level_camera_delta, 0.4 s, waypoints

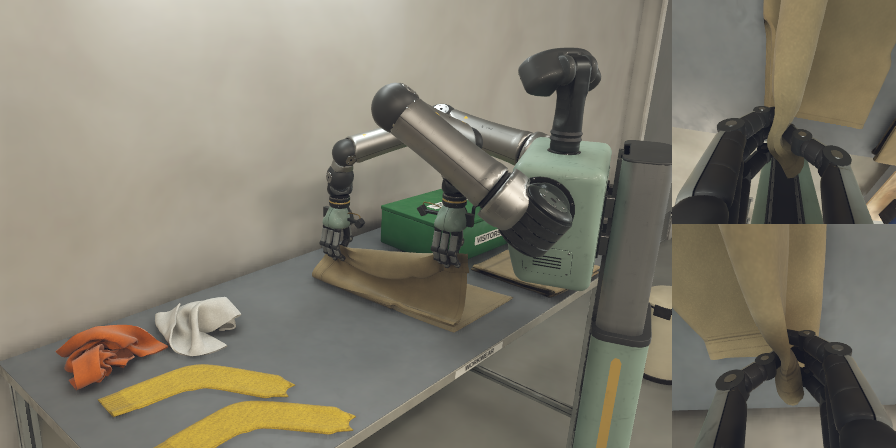R 19 732 1787, 0 100 0, -68 0 -74, 2, tips 0 -6 143, 23 6 145, 0 14 147, -23 6 145. L 297 643 1541, 1 100 1, 61 -2 79, 1, tips 0 6 143, 23 -5 145, 0 -13 147, -23 -3 144. Base. Camera 814, 1 34 94, 100 -2 0

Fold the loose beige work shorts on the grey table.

R500500500500500500498t500508496i500498499m500489496r500497499 L500500500500500500499t500490495i500503499m500512496r500501500 B500500500
